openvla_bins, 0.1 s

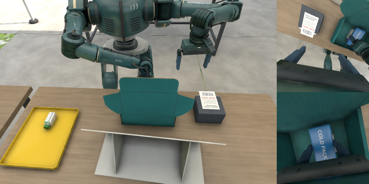R 29 67 869, 0 88 48, -100 -3 7, 70. L 232 -115 784, 3 69 72, -100 7 -3, 110. Base. Camera 731, -3 -69 -72

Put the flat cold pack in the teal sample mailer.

128 128 128 128 128 128 194 128 128 128 128 128 128 255 128 128 128
